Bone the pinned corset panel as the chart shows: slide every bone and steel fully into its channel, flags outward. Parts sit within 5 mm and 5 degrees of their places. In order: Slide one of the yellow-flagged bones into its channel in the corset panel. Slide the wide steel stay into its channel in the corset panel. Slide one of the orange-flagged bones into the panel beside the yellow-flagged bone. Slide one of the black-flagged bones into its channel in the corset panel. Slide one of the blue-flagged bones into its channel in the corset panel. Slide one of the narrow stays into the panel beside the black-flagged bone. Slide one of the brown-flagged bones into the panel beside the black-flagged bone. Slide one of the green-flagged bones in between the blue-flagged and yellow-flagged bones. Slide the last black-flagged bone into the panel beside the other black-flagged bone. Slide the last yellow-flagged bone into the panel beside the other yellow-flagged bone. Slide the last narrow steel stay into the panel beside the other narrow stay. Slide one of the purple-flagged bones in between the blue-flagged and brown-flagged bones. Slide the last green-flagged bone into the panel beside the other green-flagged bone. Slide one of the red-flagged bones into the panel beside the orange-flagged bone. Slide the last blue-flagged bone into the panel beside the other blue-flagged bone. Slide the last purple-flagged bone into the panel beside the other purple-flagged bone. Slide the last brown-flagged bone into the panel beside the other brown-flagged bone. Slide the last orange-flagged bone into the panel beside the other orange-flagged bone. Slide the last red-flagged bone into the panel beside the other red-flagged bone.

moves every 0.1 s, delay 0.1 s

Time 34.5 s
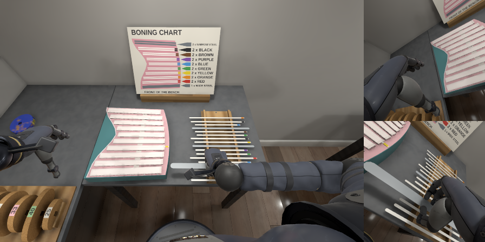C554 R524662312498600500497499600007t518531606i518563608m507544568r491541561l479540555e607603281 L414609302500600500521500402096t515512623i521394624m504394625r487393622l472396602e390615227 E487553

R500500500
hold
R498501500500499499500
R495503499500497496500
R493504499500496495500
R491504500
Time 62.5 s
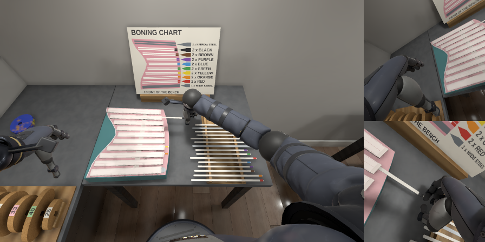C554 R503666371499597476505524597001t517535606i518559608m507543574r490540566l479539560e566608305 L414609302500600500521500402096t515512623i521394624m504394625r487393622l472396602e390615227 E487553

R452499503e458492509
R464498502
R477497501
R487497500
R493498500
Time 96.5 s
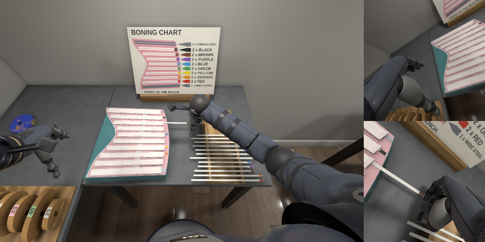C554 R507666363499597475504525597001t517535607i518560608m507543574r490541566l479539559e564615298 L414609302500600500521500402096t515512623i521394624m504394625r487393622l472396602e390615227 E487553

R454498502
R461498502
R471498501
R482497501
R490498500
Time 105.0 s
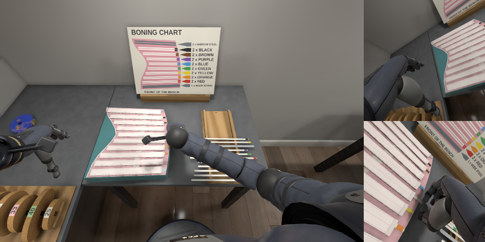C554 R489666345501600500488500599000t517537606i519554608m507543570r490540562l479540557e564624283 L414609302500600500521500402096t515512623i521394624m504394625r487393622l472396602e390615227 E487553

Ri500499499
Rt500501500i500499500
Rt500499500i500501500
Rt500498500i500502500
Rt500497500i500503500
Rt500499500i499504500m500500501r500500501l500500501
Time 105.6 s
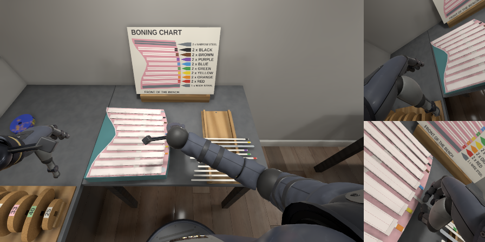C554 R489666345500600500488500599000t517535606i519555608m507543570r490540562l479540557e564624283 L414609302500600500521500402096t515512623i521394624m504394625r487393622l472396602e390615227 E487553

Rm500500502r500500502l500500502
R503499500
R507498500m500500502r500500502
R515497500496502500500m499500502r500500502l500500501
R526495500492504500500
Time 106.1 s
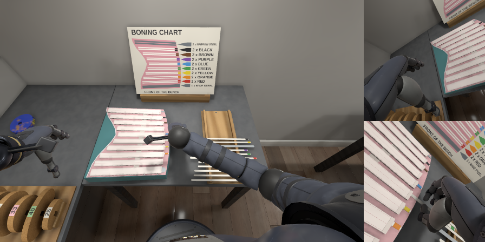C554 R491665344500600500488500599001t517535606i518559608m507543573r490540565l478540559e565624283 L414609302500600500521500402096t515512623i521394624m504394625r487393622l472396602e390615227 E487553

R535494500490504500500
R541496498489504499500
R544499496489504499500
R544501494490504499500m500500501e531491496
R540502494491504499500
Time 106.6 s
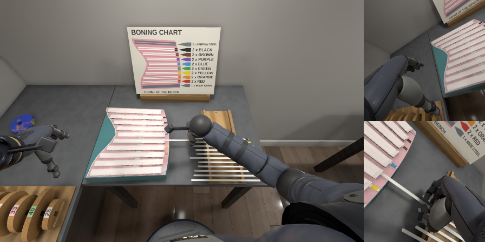C554 R512664342500598481496519598001t517535606i518559608m506543574r490540566l478540559e577622282 L414609302500600500521500402096t515512623i521394624m504394625r487393622l472396602e390615227 E487553

R533502495492504500500
R521504497494502500500
R508506499
R496506500
R487504500
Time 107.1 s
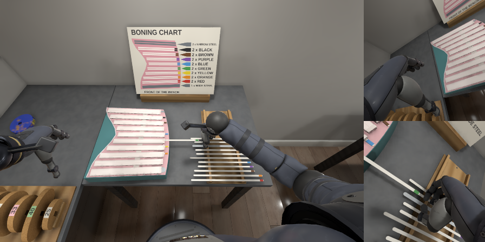C554 R523666340500596471500529596001t517535606i518559608m506543574r490540566l478540559e586619280 L414609302500600500521500402096t515512623i521394624m504394625r487393622l472396602e390615227 E487553

R475500500
R463499500
R455499500
R452498500
R455498500
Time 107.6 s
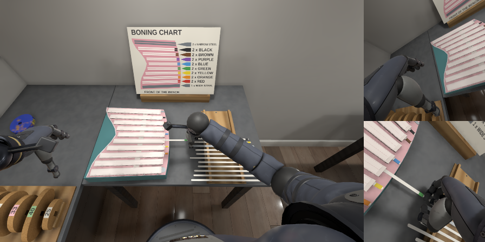C554 R506666340500596471500529596001t517535606i518559608m506543574r490540566l478540559e574622283 L414609302500600500521500402096t515512623i521394624m504394625r487393622l472396602e390615227 E487553

R460498500
R468498500
R478497501
R487498501e490497505
R493498500e495497504
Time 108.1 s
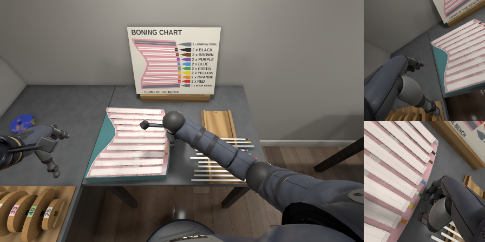C554 R488665341500596471500529596001t517535606i518559608m506543574r490540566l478540559e557623288 L414609302500600500521500402096t515512623i521394624m504394625r487393622l472396602e390615227 E487553

R496499500
R496500500
R496501500
hold
R498501499500500500500
hold
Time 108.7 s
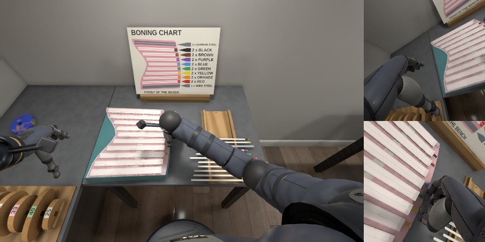C554 R486665341500596471501529596001t517535606i518559607m506543574r490540566l478540559e554622289 L414609302500600500521500402096t515512623i521394624m504394625r487393622l472396602e390615227 E487553

hold
R502499499500500500500i500501501
R507495499502500500500
R521494502504500500500
R536496504505500500500
R546499507504500500500i500499500
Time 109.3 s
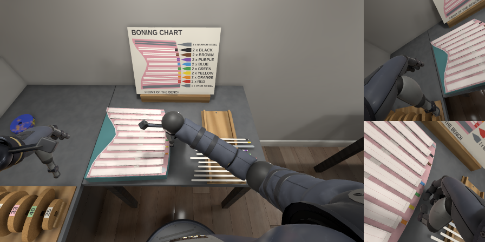C554 R493663341500597476501524597001t517535606i518560608m506543574r490540566l478540559e564622287 L415609302500600500521500402096t515512623i521394624m504394625r487393622l472396602e391615227 E487553

R549502508504500500500
R549504508504500500500e544493490
R549505508504500500500
R549505509505500500500
R549506508504500500500
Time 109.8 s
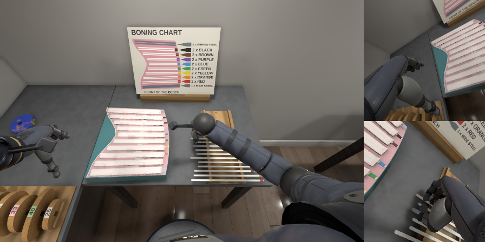C554 R519664346500599483501517599001t517535606i518559608m506543574r490540566l478540559e586619280 L414609302500600500521500402096t515512623i521394624m504394625r487393622l472396602e390615227 E487553

R548507508504500500500
R545509508503500500500
R536510507502500500500
R524508505
R513505502
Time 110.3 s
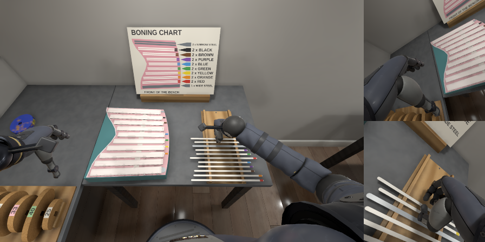C554 R540668350500599489501511599001t517535606i518559608m506543574r490540566l478540559e599613274 L414609302500600500521500402096t515512623i521394624m504394625r487393622l472396602e390615227 E487553

hold
hold
R500500500
hold
R500501500500501500500
R500506499
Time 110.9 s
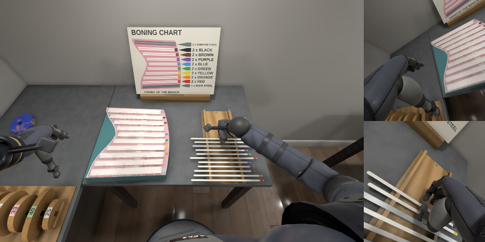C554 R544670350500599489501511599001t517535606i518559608m506543574r490540566l478540559e601612273 L414609302500600500521500402096t515512623i521394624m504394625r487393622l472396602e390615227 E487553

R500511498500502500500
R499510498e499501499
R500506500502500500500
R501501503510500500500
R500500503514500500500
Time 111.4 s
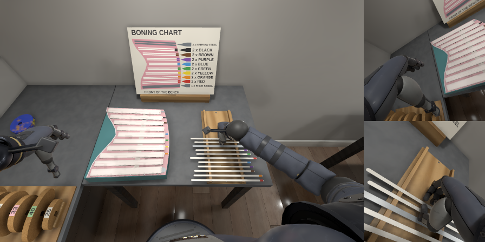C554 R544674350500600490503510599001t517535606i518559608m506543574r490540566l478540559e600613273 L414609302500600500521500402096t515512623i521394624m504394625r487393622l472396602e390615227 E487553

R499500501510500500500t501500501
hold
hold
R500501501
Rt500504501i501494500
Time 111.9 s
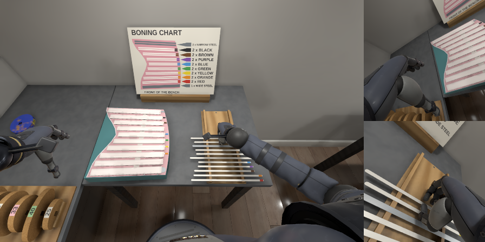C554 R544674352500600504503496600001t518535606i518559608m506543574r490540566l478540559e601614269 L414609302500600500521500402096t515512623i521394624m504394625r487393622l472396602e390615227 E487553

hold
Rt500503500i501494499
Rt500498500i500498499
Rt500499499i500498498m500500498r500500499l501500499
Rm500500497r500500498l501500498
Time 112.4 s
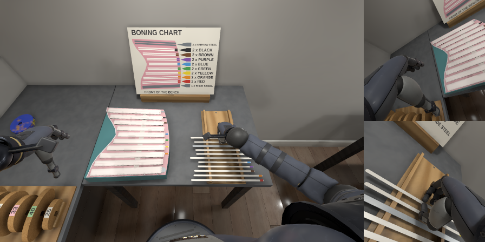C554 R544674352500600504503496600000t518537607i519554609m506543574r490540566l478540559e600614269 L414609302500600500521500402096t515512623i521394624m504394625r487393622l472396602e390615227 E487553

R500500500r500500497
R500496500m500500498l500500498
R500491500
R498483502t500502499i500499500m500500498r500501499
R493479507
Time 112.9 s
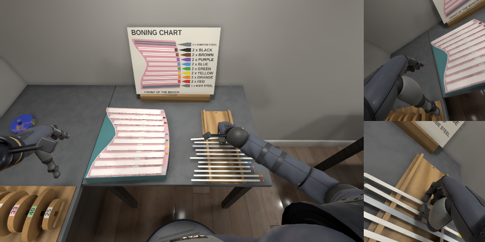C554 R544672351500600504503496600000t518536606i519553607m506543571r490540563l478540557e601614269 L414609302500600500521500402096t515512623i521394624m504394625r487393622l472396602e390615227 E487553

R482478516499500500500
R471483523498501500500
R464490528498501501500
R463497529
R466499528499501500500
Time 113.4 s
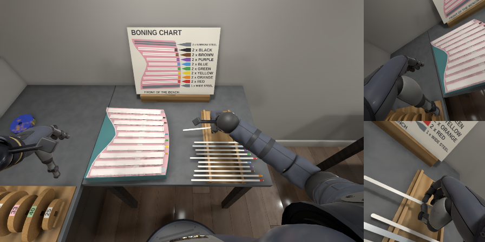C554 R532663361499600502504498600000t517536606i519554608m506543570r490541562l478540556e591616279 L414609302500600500521500402096t515512623i521394624m504394625r487393622l472396602e390615227 E487553

R471499523499501501500
R480500516
R489500509
R495500504500500500500
hold
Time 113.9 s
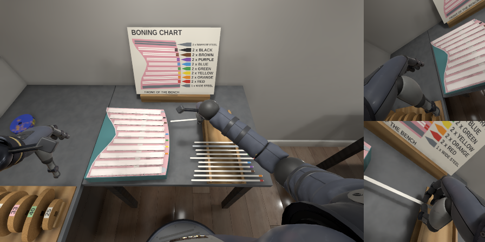C554 R519663372498600500505500600000t517536606i519554608m506543570r490541562l478540556e576618289 L414609302500600500521500402096t515512623i521394624m504394625r487393622l472396602e390615227 E487553

hold
R494501500500505503500e496501501
R488503500500509505500
R486506500
R486508500500502501500
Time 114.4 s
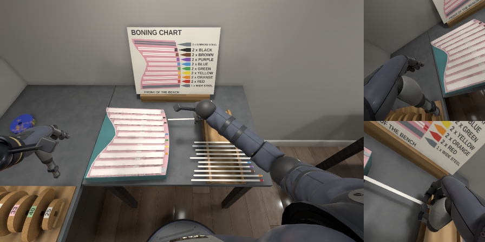C554 R515664372494600500513501599000t517536606i519554608m506543570r490541562l478540556e572619290 L414609302500600500521500402096t515512623i521394624m504394625r487393622l472396602e390615227 E487553

R486505501
R484501501
R478500501
R469501501
R457501501501500500500
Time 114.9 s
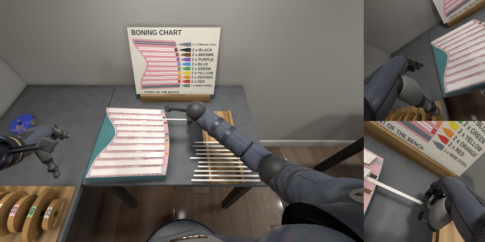C554 R507665373493600500513501599000t517536606i519554608m506543570r490541562l478540556e565619291 L414609302500600500521500402096t515512623i521394624m504394625r487393622l472396602e390615227 E487553

R451500502
R458500502
R471499501
R486499500
hold
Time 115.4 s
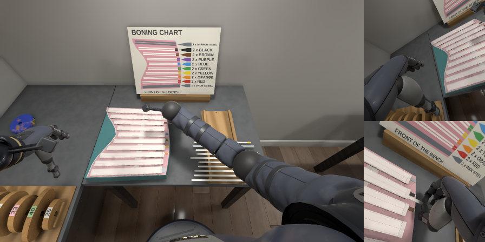C554 R485666374494600501513500599000t517537606i519554608m506543570r490541562l478540556e546618295 L414609302500600500521500402096t515512623i521394624m504394625r487393622l472396602e391615227 E487553

R500500500
hold
hold
Rt500501500i500499500
R501500500t500499500i500501500
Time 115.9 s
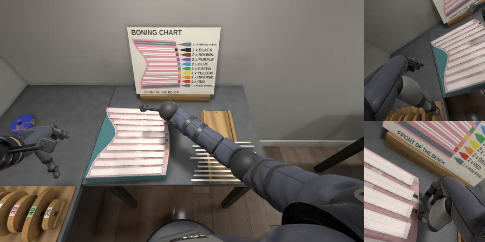C554 R484666374493600501513500599000t517537606i519554608m506543570r490541562l478540556e546618295 L414609302500600500521500402096t515512623i521394624m504394625r487393622l472396602e390615227 E487553

Rt500498500i500503500
Rt500497500
Rt500499500i499504500m500500502r500500501l500500501
R501500500r500500502l500500502
R504499499m500500502
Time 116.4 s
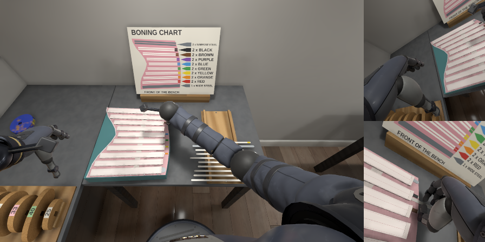C554 R485666374493600501513500599001t517534606i519558608m506543571r490541563l478540557e546618295 L414609302500600500521500402096t515512623i521394624m504394625r487393622l472396602e390615227 E487553

R510498499m500500502r500500502e511500502
R523496499496498499500m500500502l501500501
R535493499491496498500m500500502
R543495497490496499500r500499501
R546498494491497499500
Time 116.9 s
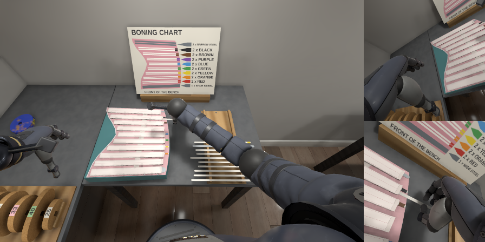C554 R494664373495600495511506599001t517535606i518559608m506543573r490541565l479540559e554617296 L414609302500600500521500402096t515512623i521394624m504394625r487393622l472396602e390615227 E487553

R547501492492497498500
R546501492493497498500
R541502493493498499500
R532502495494498499500
R517505497
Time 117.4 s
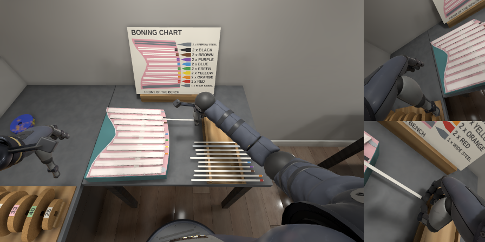C554 R518664368498598480506520598001t517535606i518559608m506543574r490540566l479540559e571617293 L414609302500600500521500402096t515512623i521394624m504394625r487393622l472396602e390615227 E487553

R503507499
R491505500
R482502501
R468499502e478499510
R456499502
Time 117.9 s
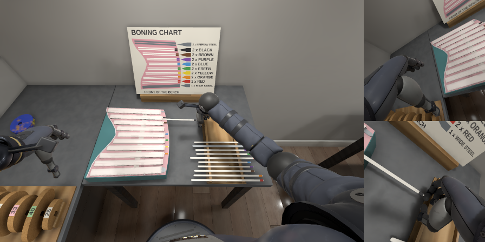C554 R519666368499597478505522597001t517535606i518559608m506543574r490540566l479540559e571617293 L414609302500600500521500402096t515512623i521394624m504394625r487393622l472396602e390615227 E487553

R449498502
R447498502500500500500
R450498502
R457498502
R470498502
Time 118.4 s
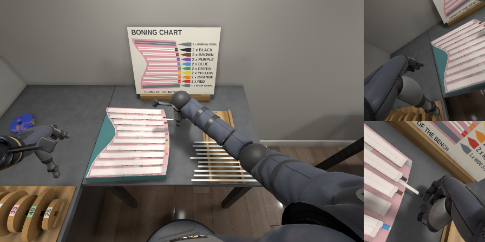C554 R493666369499597477505523597001t517535606i518559608m506543574r490540566l479540559e551615299 L414609302500600500521500402096t515512623i521394624m504394625r487393622l472396602e390615227 E487553

R481497503
R490498502
R494498501
R495500500
R495500500
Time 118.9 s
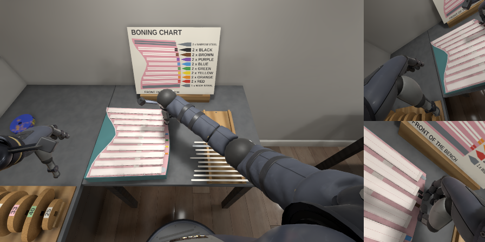C554 R483664370499597477505523597001t517535606i518559608m506543574r490540566l479540559e541612301 L414609302500600500521500402096t515512623i521394624m504394625r487393622l472396602e390615227 E487553

hold
hold
R505497498501500500500
R513494497502499500500
R528494492503499500500
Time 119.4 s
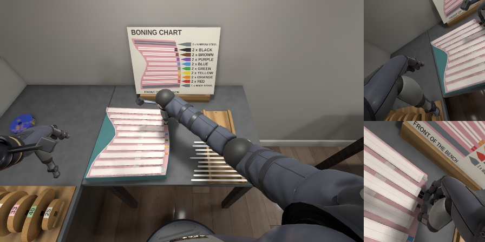C554 R482664370499598478505522597001t517535606i518559608m506543574r490540566l479540559e541612301 L414609302500600500521500402096t515512623i521394624m504394625r487393622l472396602e390615227 E487553

R539496487e542512488
R546501483502500500500e547511484
R547503482502499500500e547510481
R547504481502499500500
R547503482502499500500
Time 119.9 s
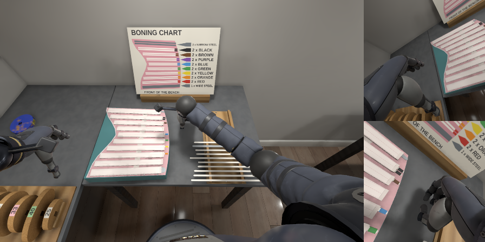C554 R502663363499599483503517598001t517535606i518559608m506543574r490540566l479540559e563618293 L414609302500600500521500402096t515512623i521394624m504394625r487393622l472396602e390615227 E487553

R546504482502499500500
R547504481502500500500
R547505481502500499500
R546505482502499499500
R544508483502499500500e542486476
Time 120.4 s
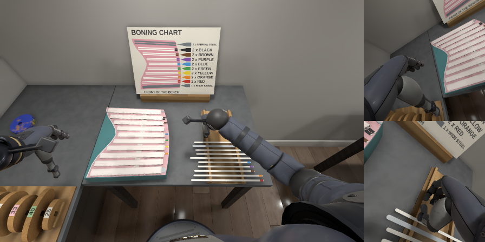C554 R528665353500599488503512599001t517535606i518559608m506543574r490540566l479540559e587618279 L414609302500600500521500402096t515512623i521394624m504394625r487393622l472396602e390615227 E487553

R541510484
R531509488
R518507493500500500500
R508504497
R502502499
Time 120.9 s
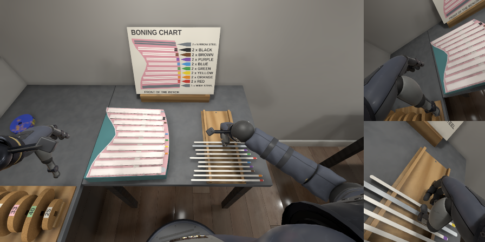C554 R546669346499599490502510599001t517535606i518559608m506543574r490540566l479540559e603612269 L414609302500600500521500402096t515512623i521394624m504394625r487393622l472396602e390615227 E487553

hold
hold
R500505499
R499510499
R499510499
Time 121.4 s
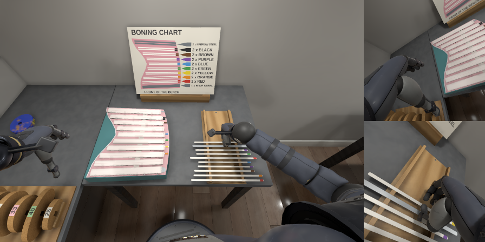C554 R547671345500599490502510599001t517535606i518559608m506543574r490540566l479540559e603612268 L414609302500600500521500402096t515512623i521394624m504394625r487393622l472396602e390615227 E487553

R499507500501500500500
R500503502508500500500
R500500504514500500500
R500500502510500500500
R500500500504500500500t500500501
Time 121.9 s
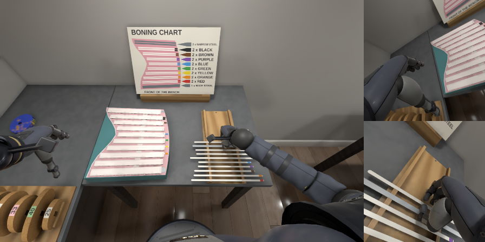C554 R546673346500600500502500600001t517535606i518559608m506543574r490540566l479540559e603614264 L414609302500600500521500402096t515512623i521394624m504394625r487393622l472396602e390615227 E487553

hold
hold
Rt500503501i500495500
Rt500504501i501494500
Rt500503500
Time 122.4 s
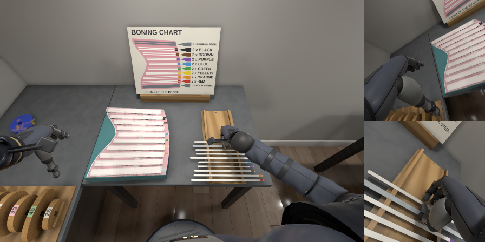C554 R546673347500600504502496600000t517536606i518558608m506543574r490540566l479540559e603614263 L414609302500600500521500402096t515512623i521394624m504394625r487393622l472396602e390615227 E487553

Rt500497499i500499499
Rt500499499i500498498m500501499r500500499
Rm500501498r500501498l500500499
Ri500498499m500500497l500500498
R500497500r500501498
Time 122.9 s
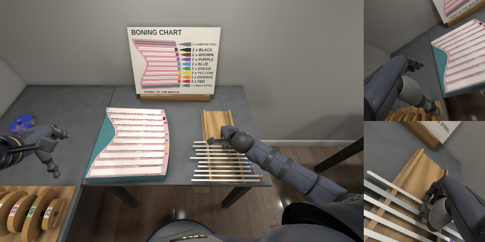C554 R546673347500600504502496600000t517537606i519555608m506544572r490540565l479540558e603614263 L414609302500600500521500402096t515512623i521394624m504394625r487393622l472396602e390615227 E487553

R500492500r500500498
R497483499t500501499m500500499l500500499
R491476496
R477477488499499500500i500499500
R463483480498499501500
